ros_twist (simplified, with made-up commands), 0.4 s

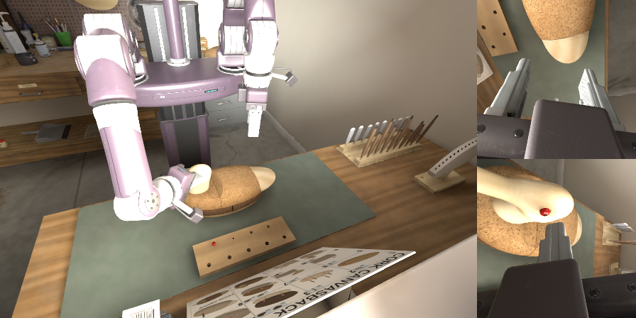R 430 -61 190, -61 61 -51, -21 50 84, 0. L 397 120 310, 0 1 -100, -92 39 0, 59. Base. Camera 871 -131 644, -69 31 -65, 37 93 4

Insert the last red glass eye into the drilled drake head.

right_twist: {linear: {x: 0.044, y: 0.015, z: -0.032}, angular: {x: 0.28, y: -0.53, z: 0.13}}
right_gripper: {position: 0.029}
left_twist: {linear: {x: -0.001, y: 0.000, z: 0.000}, angular: {x: 0.00, y: 0.00, z: 0.00}}
left_gripper: {position: 0.059}
cmd_vel: {linear: {x: 0.000, y: 0.000}, angular: {z: 0.000}}
